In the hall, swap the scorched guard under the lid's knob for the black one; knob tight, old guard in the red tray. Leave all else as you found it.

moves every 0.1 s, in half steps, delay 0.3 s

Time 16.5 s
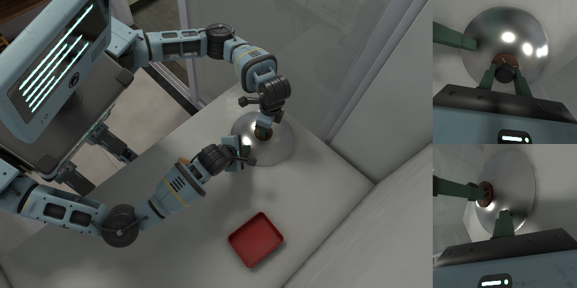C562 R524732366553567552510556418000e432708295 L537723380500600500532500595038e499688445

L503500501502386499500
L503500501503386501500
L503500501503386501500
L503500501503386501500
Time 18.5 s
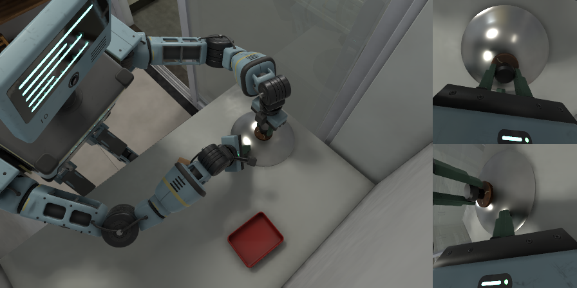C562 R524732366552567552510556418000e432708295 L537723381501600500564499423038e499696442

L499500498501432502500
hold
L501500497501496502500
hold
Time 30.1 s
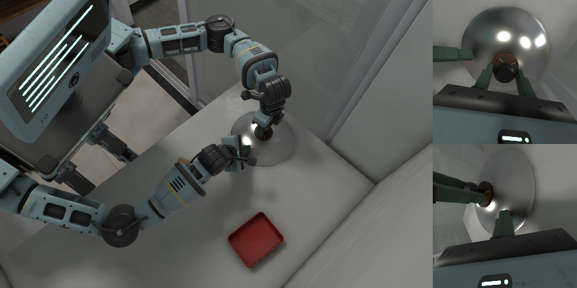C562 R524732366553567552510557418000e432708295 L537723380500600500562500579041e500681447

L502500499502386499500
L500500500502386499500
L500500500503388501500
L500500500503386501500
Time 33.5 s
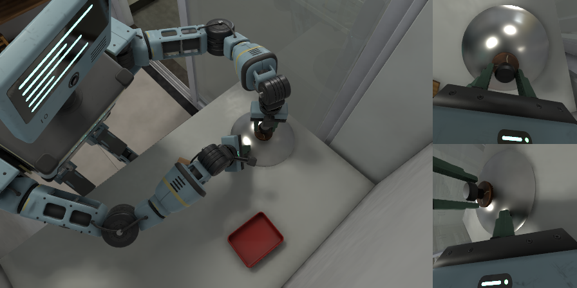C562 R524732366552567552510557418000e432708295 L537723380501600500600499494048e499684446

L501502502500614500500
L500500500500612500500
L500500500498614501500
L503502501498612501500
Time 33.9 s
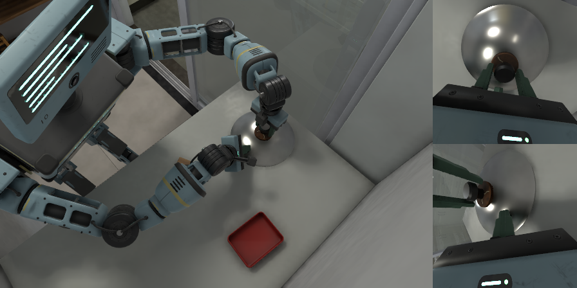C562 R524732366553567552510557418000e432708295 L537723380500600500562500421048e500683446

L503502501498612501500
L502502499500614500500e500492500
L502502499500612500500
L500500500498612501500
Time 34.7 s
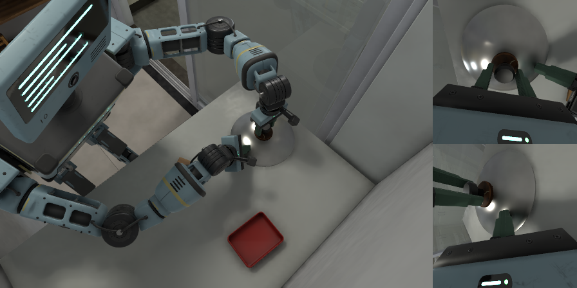C562 R524732366553567552510557418000e432708295 L537723380500600500414500449048e500682446

L502500499498614501500e501490502
L502502499498612501500
L501502502500614500500
L501500502500614500500
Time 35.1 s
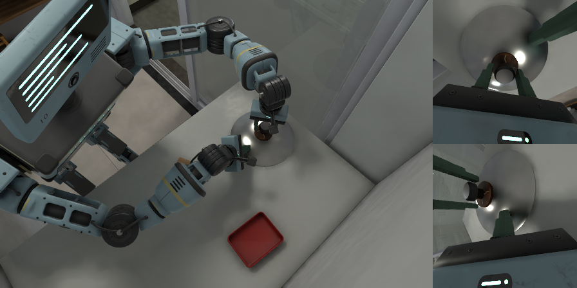C562 R524732366553567552510557418000e432708295 L537723380500600500402500521048e500682446

L503500501498614501500
L502502499499614503500
L500502500500614500500
L500502500500612500500
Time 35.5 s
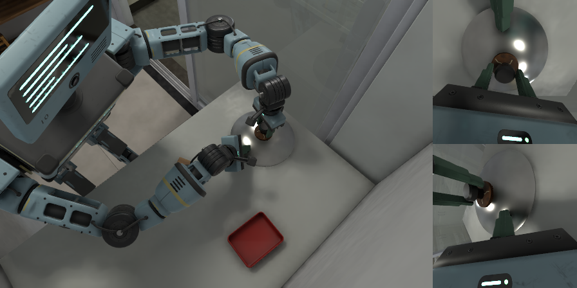C562 R524732366553567552510557418000e432708295 L537723380501600500461500592048e500681447

L503500501500608500500e500492500
L502500499500576500500
hold
L500504500500506500500
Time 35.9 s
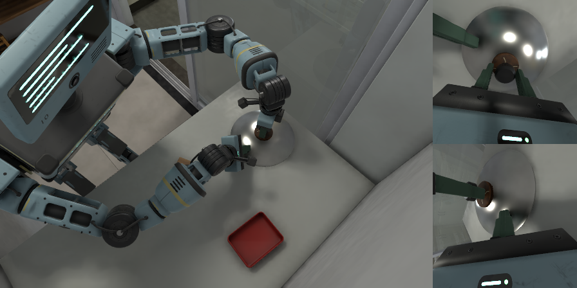C562 R524732366553567552510557418000e432708295 L537723380500600500534500594048e500681447

hold
hold
L503500501501478502480
L503500503501452502500
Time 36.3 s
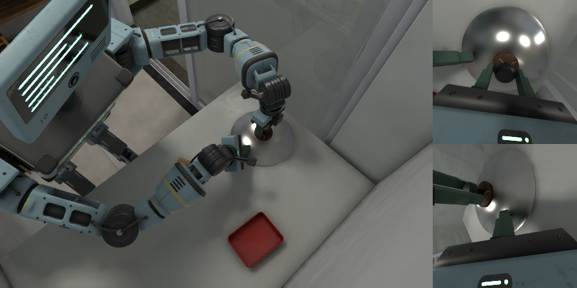C562 R524732366553567552510557418000e432708295 L537723380501600500571499570048e500680447

L503502501500424500500
L503502501500400500500
L503502501502390499500
L503502501502386499500
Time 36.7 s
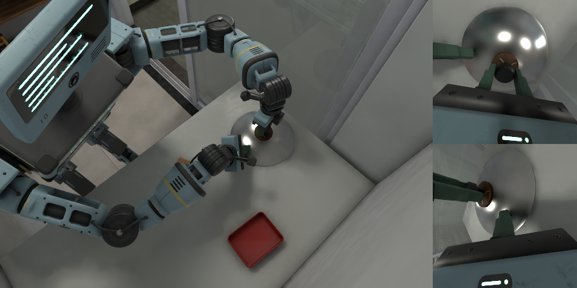C562 R524732366553567552510557418000e432708295 L537723380500600500558500582038e500680447

L503502501502386499500e499498503
L503502501502386499500
L503502501502386499500
L503502501503386501500
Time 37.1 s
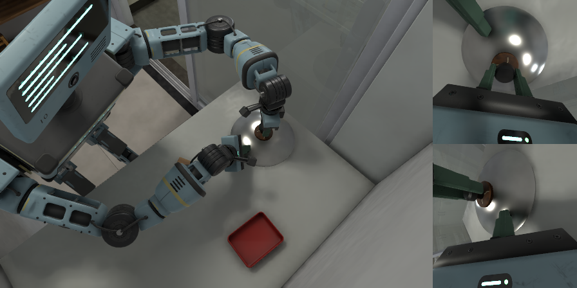C562 R524732366553567552510557418000e432708295 L537723380500600500483500599038e500681447

L503502501503386501500
L503502501503386501500
L503502501503388501500e501496497
L503502501503388501500
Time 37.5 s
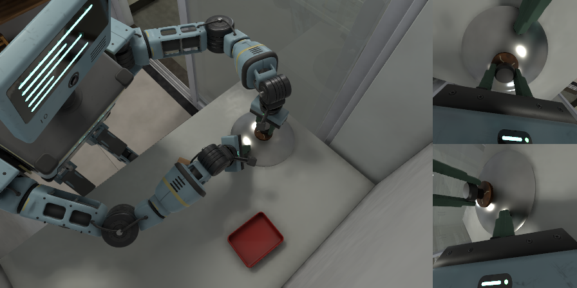C562 R524732366553567552510557418000e432708295 L537723380500600499421501561038e499682447

L503502501503386501500
L503502501503386503500
L503502501503386501500
L503502501503386501500
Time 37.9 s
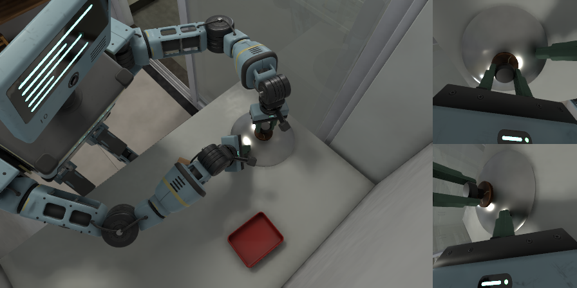C562 R524732366553567552510557418000e432708295 L537723380501600499405501470038e499682447

L503502501501386502500
L503502501502386499500e500498500
L503502501503386501500
L503502501503386501500
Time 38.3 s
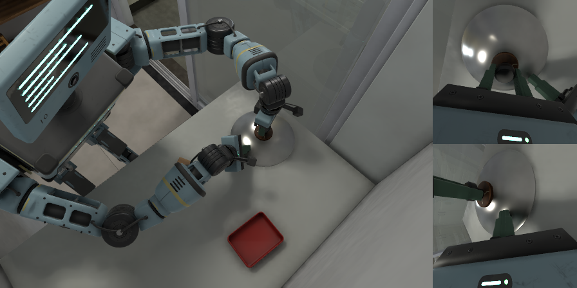C562 R524732366553567552510557418000e432708295 L537723380500600500460500408038e500683446

L503502501503388501500
L503502501503388501500
L503502501503386501500e501498497
L503502501503386501500
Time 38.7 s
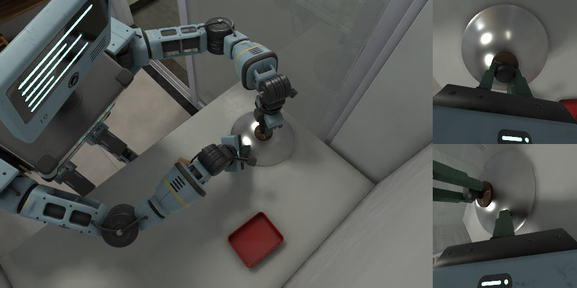C562 R524732366553567552510557418000e432708296 L537723380500600499543499409038e499683447

L503502501503388501500
L503502501503424501500
L503502501503470501500
hold
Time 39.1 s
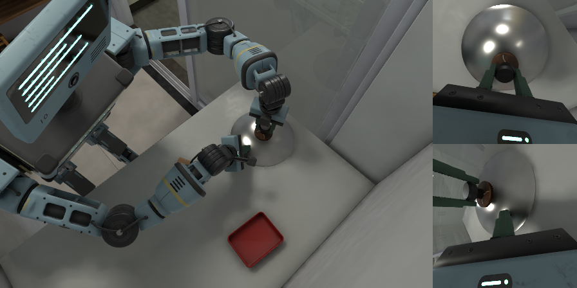C562 R524732366553567552510557418000e432708295 L537722380501600499592499462038e499683447

hold
L503502501501522502510
L503500501501548502500
L502500499501578502500
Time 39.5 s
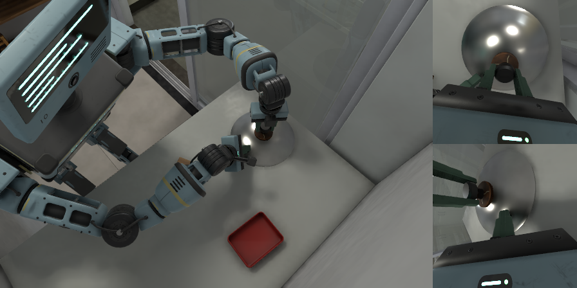C562 R524732366553567552510557418000e432708295 L537722380501600499600499506038e499684447

L499500498501600502500
L500502500500608500500
L502502499500610500500e499494503
L502502499498612501500
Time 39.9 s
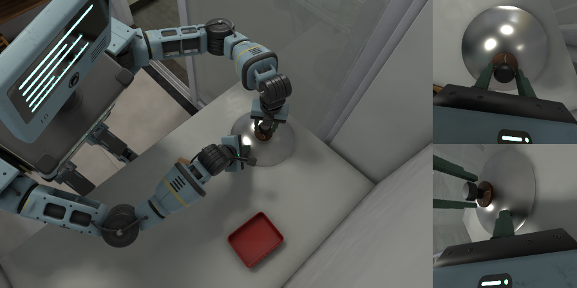C562 R524732366553567552510557418000e432708295 L538722380500600499598500482048e500684446

L502500499498612501500
L501500502500610500500
L501500502500610500500
L500502500498612501500
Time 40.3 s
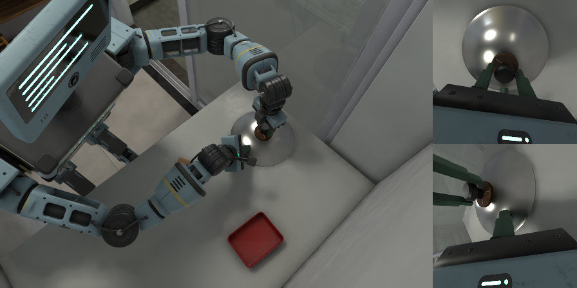C562 R524732366553567552510556418000e432708295 L537722380500600500545500411048e500683446

L502502499498612501500e501490502
L502502499498612501500
L503500501498610501500
L503500501500610500500
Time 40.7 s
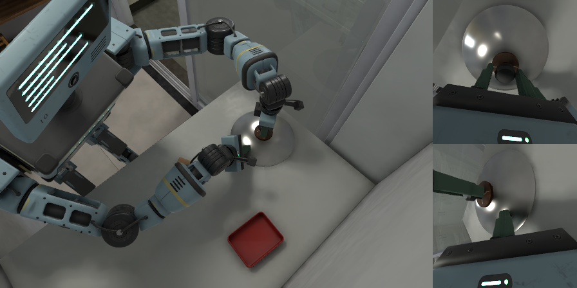C562 R524732366553567552510557418000e432708295 L537722380500600500465500406048e500683446

L502502499500610500500
L500502500498612501500
L500502500498612501500
L502500499498612501500
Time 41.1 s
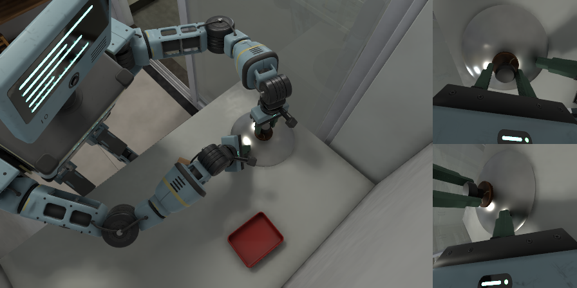C562 R524732366553567552510557418000e432708295 L537722380500600500407500463048e500681447

L502500499500610500500e500492500
L503502501500610500500
L503502501498602501500
L501502502499564503500
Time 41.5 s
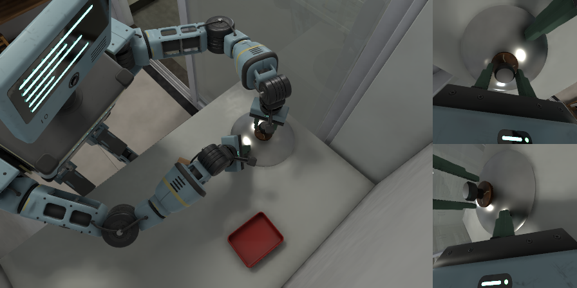C562 R524732366553567552510556418000e432708295 L537722380500600500410500544048e500682447

L500500500500524500500
hold
hold
L503502501500478500480
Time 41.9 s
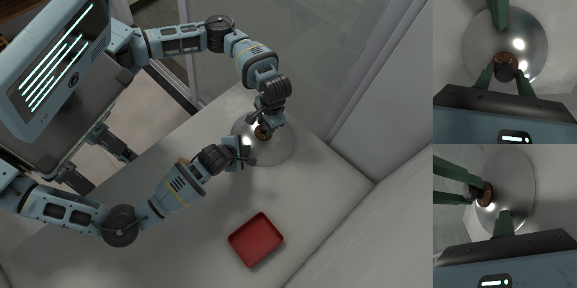C562 R524732366553567552510557418000e432708295 L537722380500600500459500591048e500681447

L502502499500452500500
L502502499501424502500
L502502499501402502500
L502502499502392499500
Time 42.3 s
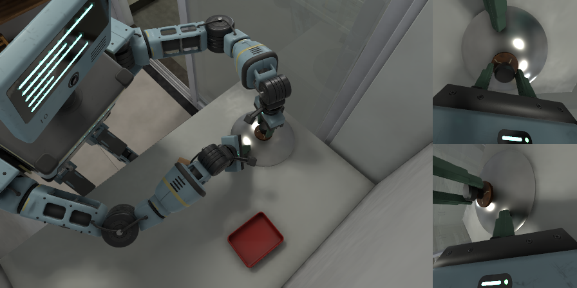C562 R524732366553567552510557418000e432708295 L537722380500600500455500589044e500681447

L502502499502388499500e500498500
L502502499503388501500
L502502499503388501500
L502502499503390501500
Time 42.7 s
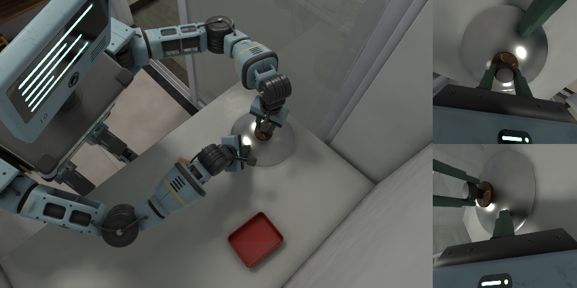C562 R524732366553567552510556418000e432708295 L537722380500600500414500551038e500682447

L502502499503390501500
L502502499502388499500e500498500
L502502499502388499500
L502502499502390499500
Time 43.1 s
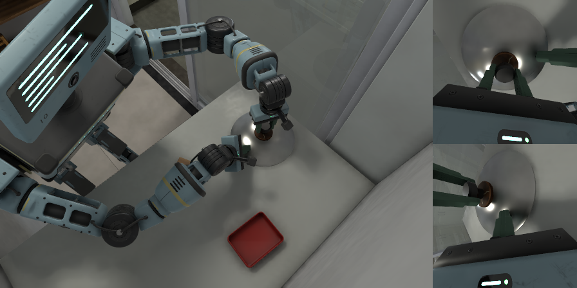C562 R524732366553567552510556418000e432708295 L537722380500600500408500461038e500682447

L502502499502390499500
L502502499503388501500
L502502499503390501500
L503500501503390501500e501496497
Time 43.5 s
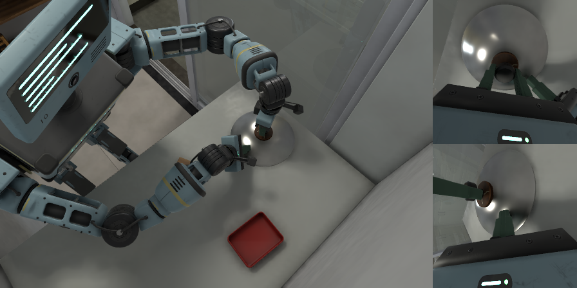C562 R524732366553567552510556418000e432708295 L537722380500600500467500405038e500682447

L503500501503390501500
L503498501503388501500
L503498501503388501500
L502498499503388501500
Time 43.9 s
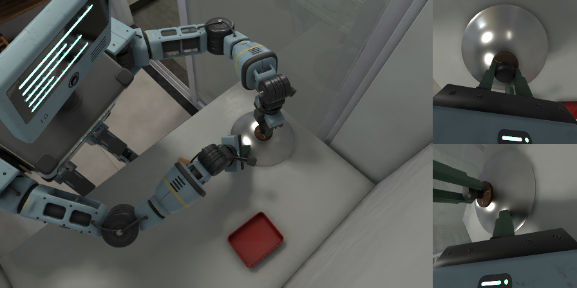C562 R524732366553567552510556418000e432708295 L537722380501600499548499412038e499683447

L502498499500396500500
L502500499500436500500
hold
hold
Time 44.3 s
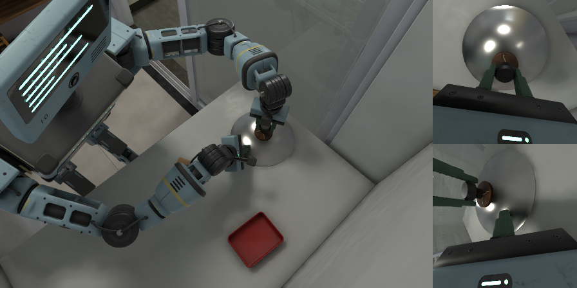C562 R524732366553567552510557418000e432708295 L537722380500600500597500477038e500683446

L500500500500500500500
hold
hold
R496498495 L503488501
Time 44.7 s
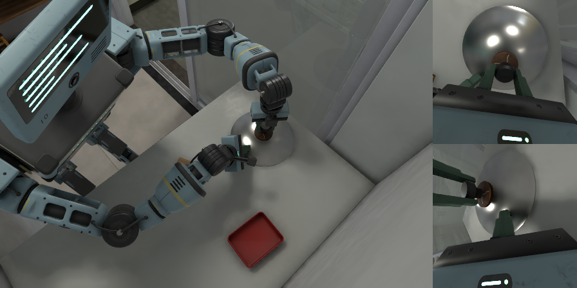C562 R524732366553567552510557418000e432708295 L537722380500600500600500505038e500684446

R491478488 L501474497500502500500
R480448475499506503500 L498472473500514500500
R465432460499510503500 L494480445500530500500
R454436440499516503500 L493488424500542500500e513484437
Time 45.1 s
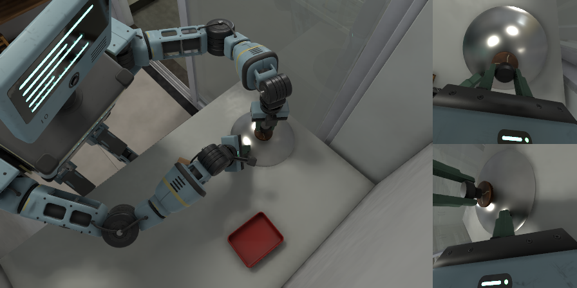C562 R524732366552567552510556418000e432708295 L537721380500600500600500506038e500683446

R445444429497520503500 L492496411500550500500
R442446426497522503500 L492500405499552498500
R442446426499524503500 L491506403499554498500
R441446424501524502500 L491516414500548500500
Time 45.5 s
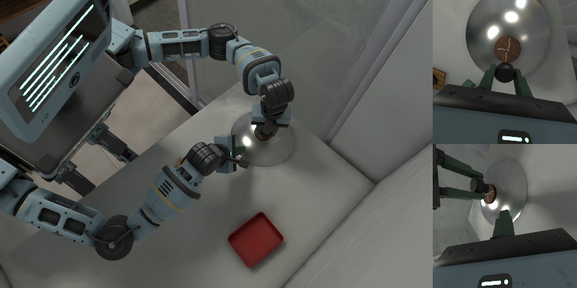C562 R516719358555569548502556417000e429704285 L537716370500600500599500486038e502681437

R441448424501524502500 L493530430500540500500
R444448425500524500500 L495540448497528499500
R444446425500522500500 L496544467497518499500
R442446426500522500500 L497542482500512500500
